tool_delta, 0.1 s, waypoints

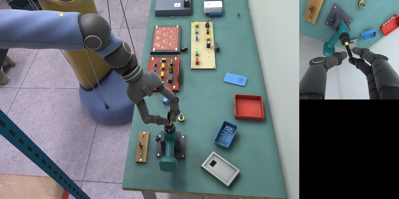R -15 712 448, 48 82 -30, 81 -29 52, 8, tips 0 -17 175, 15 18 178, -15 9 175. Base. Camera 1712, -8 80 59, 99 10 0

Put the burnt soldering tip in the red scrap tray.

R498501502500499502505t500498501i500500500m500507502 B501500500
